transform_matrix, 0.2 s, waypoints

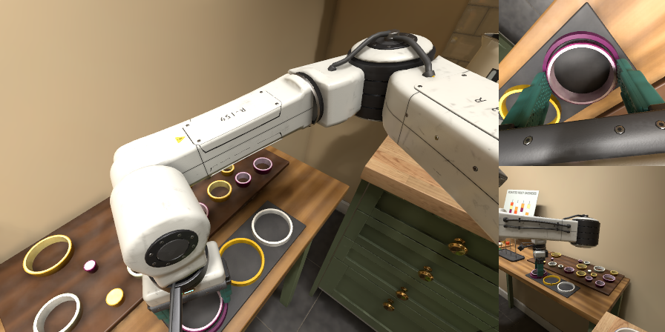R 661 124 31, 0 0 -100, 34 94 0, 78. Base. Camera 507 144 450, 56 -45 -69, -63 -78 0
matrix: -0.939 0.343 -0.003 0.661 0.343 0.939 -0.004 0.124 0.001 -0.005 -1.000 0.031; gripper: 0.078
base: 0.000 0.000 0.000

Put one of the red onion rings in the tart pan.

matrix: -0.939 0.343 0.002 0.661 0.343 0.939 0.002 0.124 -0.001 0.003 -1.000 0.030; gripper: 0.094
